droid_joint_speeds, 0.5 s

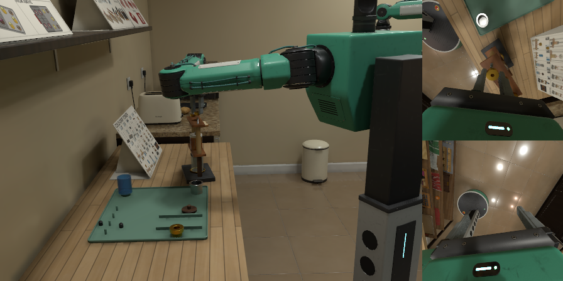R joints 17 116 -4 125 118 -87 29, 374 -445 1349, 0 0 -100, 0 -100 0, 110. L joints 79 55 -77 94 84 -94 159, 619 355 1173, 0 0 -100, 86 51 0, 28. Torso joints 835. Camera -974 1066 1555, 86 -42 -29, -44 -90 -3

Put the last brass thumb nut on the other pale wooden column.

[0.00, 0.00, 0.00, 0.00, 0.00, 0.00, 0.00, 0.00, -0.03, 0.03, 0.00, 0.04, -0.01, 0.02, 0.01, 0.82, 0.000]
